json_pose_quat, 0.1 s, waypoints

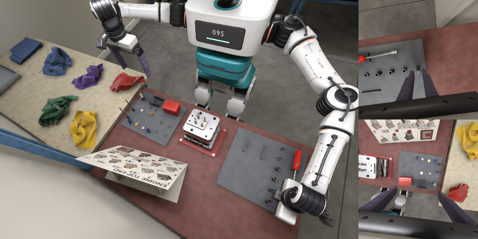R 382 -286 359, 0 0 -100, 0 -100 0, 128. L 585 435 78, 0 0 -100, 100 0 0, 24. Base. Camera 724 209 866, -35 -34 -88, -47 87 -15
{"right": {"position": [0.382, -0.286, 0.359], "rotation": [0.001, -1.000, 0.000, 0.000], "gripper": 0.128}, "left": {"position": [0.585, 0.435, 0.078], "rotation": [0.001, -0.707, -0.707, 0.000], "gripper": 0.024}, "base": [0.000, 0.000, 0.000]}

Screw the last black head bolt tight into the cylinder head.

{"right": {"position": [0.383, -0.285, 0.359]}, "left": {"position": [0.585, 0.435, 0.063]}, "base": [0.000, 0.000, -0.001]}
